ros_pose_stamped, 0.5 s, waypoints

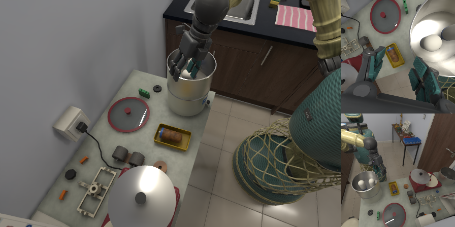R 777 -2 352, 25 6 -97, -82 -52 -24, 64. Camera 784 466 805, 4 -53 -85, -100 -9 0
pose: {position: {x: 0.7771, y: -0.0023, z: 0.3523}, orientation: {x: -0.868, y: 0.480, z: -0.095, w: 0.088}}
gripper: {position: 0.0643}

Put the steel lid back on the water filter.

pose: {position: {x: 0.8049, y: 0.1350, z: 0.3309}, orientation: {x: -0.955, y: 0.203, z: -0.175, w: 0.124}}
gripper: {position: 0.0650}
